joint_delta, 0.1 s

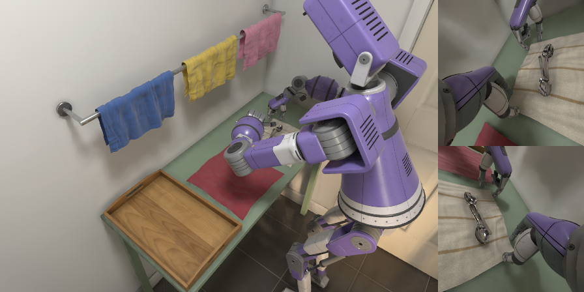R joints 33 43 -15 89 66 -63 -39, 477 -284 26, -1 -1 -100, 71 70 -1, 19, tips 15 23 124, 15 71 126, 7 43 74, -10 40 66. L joints 73 17 -83 86 38 -51 31, 479 -81 25, -1 1 -100, -70 71 2, 19, tips 15 -23 125, 15 -70 126, 6 -44 74, -10 -41 67. Torso joints 482. Base. Camera -116 832 972, 49 -55 -68, -76 -65 -2

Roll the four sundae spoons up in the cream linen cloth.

R497499500499499504498499t500500500i500500500m500500500r500500500 L498497499496498501501499t500500500i500500500m500500500r500500500
